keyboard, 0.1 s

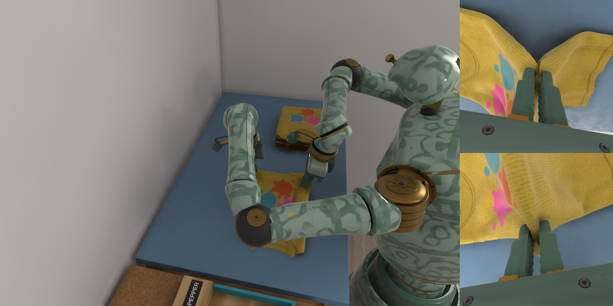R 199 684 709, -20 97 14, 26 -9 96, 8. L 53 685 746, 19 98 4, 25 -8 96, 7. Base. Camera 1614, -2 63 78, 100 3 0

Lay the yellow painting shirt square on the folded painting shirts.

R> r12 i1 x2 L> d1 r12 i1 x1
